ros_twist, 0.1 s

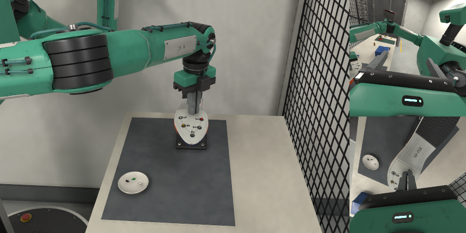R 656 53 178, -2 -4 -100, 75 66 -4, 4. L 337 248 483, -10 -99 -7, -99 10 10, 110. Camera 670 -768 713, -7 82 -56, 100 7 -1

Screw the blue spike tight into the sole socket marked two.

right_twist: {linear: {x: 0.000, y: 0.000, z: 0.000}, angular: {x: -0.03, y: -0.06, z: -2.10}}
right_gripper: {position: 0.000}
left_twist: {linear: {x: 0.000, y: 0.000, z: 0.000}, angular: {x: 0.00, y: 0.00, z: 0.00}}
left_gripper: {position: 0.110}
